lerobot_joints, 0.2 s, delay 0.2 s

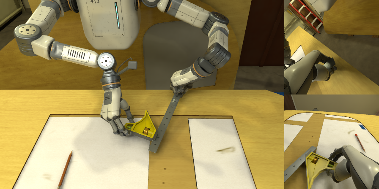R joints 83 8 -103 92 -142 66 -51, 491 118 48, 10 46 -88, 95 -30 -5, 23, tips 14 29 123, 23 68 124, 5 66 126, -10 43 56, -22 42 51. L joints 22 67 -19 97 104 -99 -92, 329 300 46, 2 3 -100, 36 93 4, 0, tips 17 -51 120, 25 -51 124, 7 -50 121, -10 -43 55, -22 -42 51. Torso joints 621. Camera 945 215 599, -74 -8 -67, -6 100 -5
{"right_j1.pos": 82.6, "right_j2.pos": 7.8, "right_j3.pos": -103.0, "right_j4.pos": 91.7, "right_j5.pos": -142.4, "right_j6.pos": 66.3, "right_j7.pos": -51.4, "right_grip.pos": 24, "right_thumb_x.pos": 14.1, "right_thumb_y.pos": 28.7, "right_thumb_z.pos": 123.3, "right_index_x.pos": 23.1, "right_index_y.pos": 67.6, "right_index_z.pos": 124.5, "right_middle_x.pos": 5.4, "right_middle_y.pos": 65.6, "right_middle_z.pos": 125.9, "right_ring_x.pos": -10.0, "right_ring_y.pos": 43.0, "right_ring_z.pos": 55.9, "right_little_x.pos": -21.8, "right_little_y.pos": 41.6, "right_little_z.pos": 51.2, "left_j1.pos": 21.8, "left_j2.pos": 66.7, "left_j3.pos": -19.4, "left_j4.pos": 96.8, "left_j5.pos": 103.9, "left_j6.pos": -98.8, "left_j7.pos": -92.2, "left_grip.pos": 0, "left_thumb_x.pos": 17.2, "left_thumb_y.pos": -51.5, "left_thumb_z.pos": 120.3, "left_index_x.pos": 24.6, "left_index_y.pos": -51.4, "left_index_z.pos": 123.7, "left_middle_x.pos": 7.1, "left_middle_y.pos": -50.1, "left_middle_z.pos": 120.7, "left_ring_x.pos": -10.0, "left_ring_y.pos": -43.0, "left_ring_z.pos": 55.4, "left_little_x.pos": -21.9, "left_little_y.pos": -42.0, "left_little_z.pos": 50.7, "t1.pos": 621.4}

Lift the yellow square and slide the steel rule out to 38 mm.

{"right_j1.pos": 81.1, "right_j2.pos": 7.3, "right_j3.pos": -104.3, "right_j4.pos": 91.2, "right_j5.pos": -146.0, "right_j6.pos": 66.1, "right_j7.pos": -49.2, "right_grip.pos": 9, "right_thumb_x.pos": 19.9, "right_thumb_y.pos": 67.6, "right_thumb_z.pos": 105.2, "right_index_x.pos": 20.6, "right_index_y.pos": 43.7, "right_index_z.pos": 114.6, "right_middle_x.pos": 5.4, "right_middle_y.pos": 43.6, "right_middle_z.pos": 114.9, "right_ring_x.pos": -10.1, "right_ring_y.pos": 43.3, "right_ring_z.pos": 55.6, "right_little_x.pos": -21.4, "right_little_y.pos": 41.6, "right_little_z.pos": 51.2, "left_j1.pos": 22.6, "left_j2.pos": 65.4, "left_j3.pos": -20.8, "left_j4.pos": 95.8, "left_j5.pos": 101.9, "left_j6.pos": -98.9, "left_j7.pos": -92.4, "left_grip.pos": 0, "left_thumb_x.pos": 17.1, "left_thumb_y.pos": -52.5, "left_thumb_z.pos": 120.3, "left_index_x.pos": 24.6, "left_index_y.pos": -51.3, "left_index_z.pos": 124.7, "left_middle_x.pos": 7.1, "left_middle_y.pos": -49.0, "left_middle_z.pos": 120.7, "left_ring_x.pos": -10.0, "left_ring_y.pos": -42.8, "left_ring_z.pos": 55.8, "left_little_x.pos": -21.5, "left_little_y.pos": -41.8, "left_little_z.pos": 51.0, "t1.pos": 621.6}
